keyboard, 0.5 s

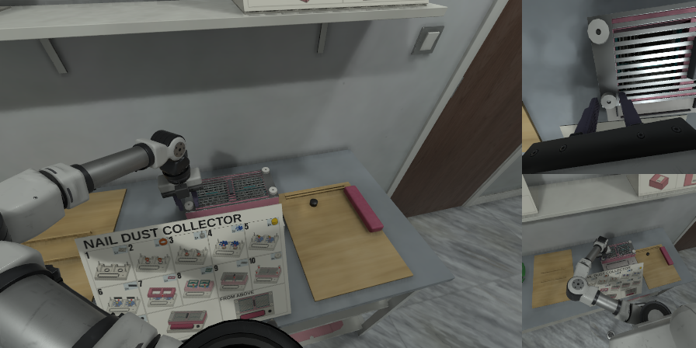R -223 564 449, 0 100 0, 95 0 32, 36. Base. Camera 673, 0 70 72, 100 0 0

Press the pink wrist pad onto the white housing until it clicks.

> d42 r36 w3 z22
